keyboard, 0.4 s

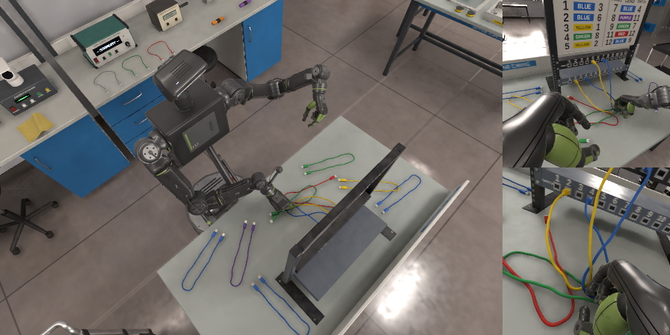R 96 1298 537, 25 94 21, 63 1 -78, 8, tips 17 31 106, 17 65 108, 6 43 74, -10 40 65, -21 39 58. L 199 1035 824, -54 77 -35, -54 0 84, 14, tips 15 -27 124, 15 -67 126, 6 -43 74, -10 -41 66, -22 -40 59. Base. Camera 1322, -5 87 49, 100 6 0

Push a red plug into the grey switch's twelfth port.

R> d40 f9 w28 e8 x1 ring 0 0 1 L> d1
